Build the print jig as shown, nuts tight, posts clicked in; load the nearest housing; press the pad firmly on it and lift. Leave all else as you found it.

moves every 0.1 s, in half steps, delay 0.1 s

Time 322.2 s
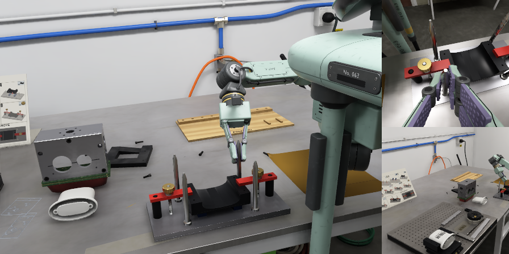C521 R524601455498571429400500503011e608569533

hold
hold
R500506500
R499510501
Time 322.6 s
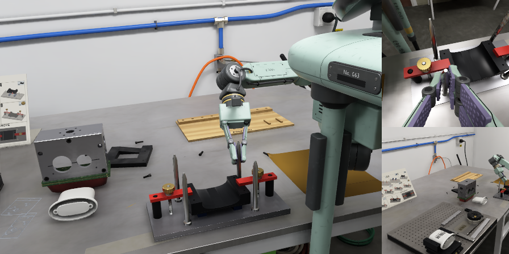C521 R524601455498571429400500503011e608569533

R497514500
R500514500
R500518500501500501500
R500522500
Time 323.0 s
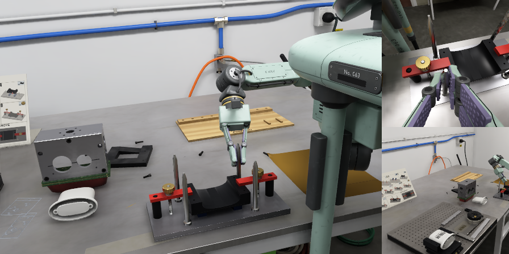C521 R524603455498570429400500503011e608570533

R499508501
R497494500
R497488500
hold
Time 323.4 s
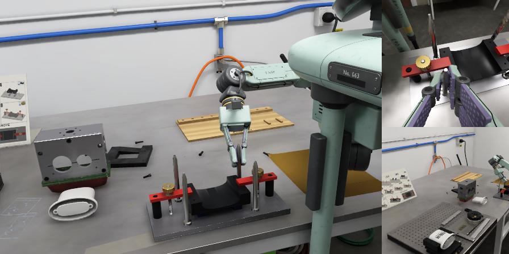C521 R524603455499571429400500502011e608571533

hold
R499494501499502501515
R499498501
Re503494497
